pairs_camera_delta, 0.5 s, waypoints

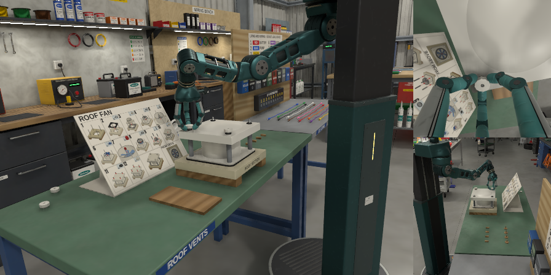R -64 -43 1133, 6 97 25, 21 24 -95, 23, tips 0 -19 152, 17 10 151, -18 10 152. Base. Camera 1233, -6 -96 -26

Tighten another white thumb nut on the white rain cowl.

position x=-1 y=-1 z=-1 rotation rx=+0.1 ry=-1.2 rz=-0.3 grip=+5 thumb thumb_x=+0 thumb_y=-3 thumb_z=+0 index index_x=+2 index_y=+2 index_z=+1 middle middle_x=-1 middle_y=+1 middle_z=+0 | base forward=+0 left=+0 turn_left=+0.0
